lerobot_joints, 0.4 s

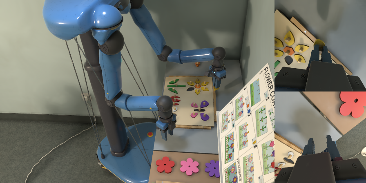R joints 20 -16 128 0 -112 12, 310 -300 72, 0 0 -100, -54 -84 0, 35. L joints -13 21 85 0 -106 52, 547 111 71, 0 0 -100, 63 -78 0, 10. Torso joints 665. Base. Camera 496 -1203 1185, -24 72 -65, 97 21 -13
{"right_j1.pos": 20.2, "right_j2.pos": -15.9, "right_j3.pos": 128.0, "right_j4.pos": -0.1, "right_j5.pos": -112.2, "right_j6.pos": 12.5, "right_grip.pos": 37, "left_j1.pos": -12.7, "left_j2.pos": 20.5, "left_j3.pos": 85.5, "left_j4.pos": -0.1, "left_j5.pos": -105.8, "left_j6.pos": 51.8, "left_grip.pos": 11, "t1.pos": 664.9, "forward.pos": 0.0, "left.pos": 0.0, "turn_left.pos": 0.0}

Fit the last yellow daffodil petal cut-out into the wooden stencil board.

{"right_j1.pos": 20.2, "right_j2.pos": -15.8, "right_j3.pos": 128.0, "right_j4.pos": -0.1, "right_j5.pos": -112.2, "right_j6.pos": 12.5, "right_grip.pos": 37, "left_j1.pos": -14.3, "left_j2.pos": 4.2, "left_j3.pos": 107.7, "left_j4.pos": 0.1, "left_j5.pos": -111.6, "left_j6.pos": 30.6, "left_grip.pos": 0, "t1.pos": 664.9, "forward.pos": -0.1, "left.pos": 0.0, "turn_left.pos": 0.0}
